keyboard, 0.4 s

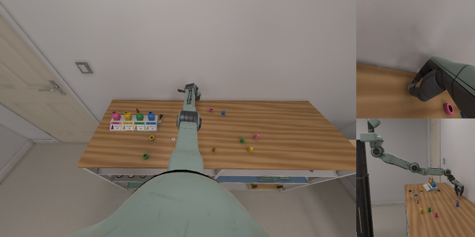R 131 727 790, 0 100 0, 50 0 86, 0, tips 20 41 148, 22 69 150, 8 53 79, -13 49 70. Base. Head 5 50. Camera 758, 0 77 64, 100 0 0

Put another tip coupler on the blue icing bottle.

> a24 r26 s13 q2 x1 middle 0 1 -1 ring 0 2 -3
